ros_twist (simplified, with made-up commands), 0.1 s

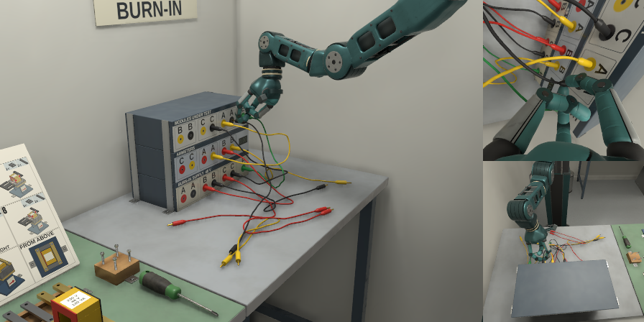R 672 -87 1064, 54 17 -82, 84 -11 53, 19, tips 0 30 106, 11 6 150, -10 6 150. Base. Camera -145 1079 1441, 55 -77 -34, -82 -58 -1

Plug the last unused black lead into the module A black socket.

twist: {linear: {x: 0.014, y: 0.002, z: -0.005}, angular: {x: 0.00, y: 0.00, z: 0.00}}
gripper: {position: 0.019}
thumb: {thumb_x: 0.000, thumb_y: 0.000, thumb_z: 0.000}
index: {index_x: 0.000, index_y: 0.000, index_z: 0.000}
middle: {middle_x: 0.000, middle_y: 0.000, middle_z: 0.000}
cmd_vel: {linear: {x: 0.000, y: 0.000}, angular: {z: 0.00}}
